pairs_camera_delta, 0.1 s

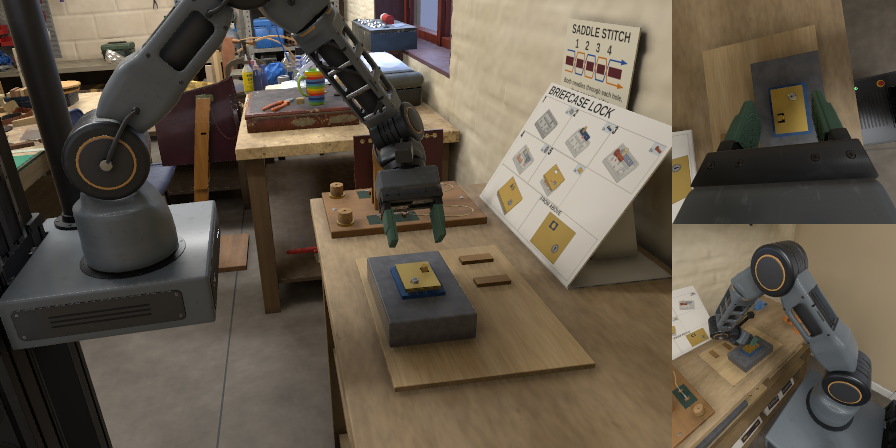R 124 16 828, 12 93 -34, -99 10 -7, 63. Base. Camera 507, -5 -91 -42

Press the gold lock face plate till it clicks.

position x=-3 y=-35 z=+4 rotation rx=+0.1 ry=+0.0 rz=+0.1 grip=+1 | base forward=+0 left=+0 turn_left=+0.0
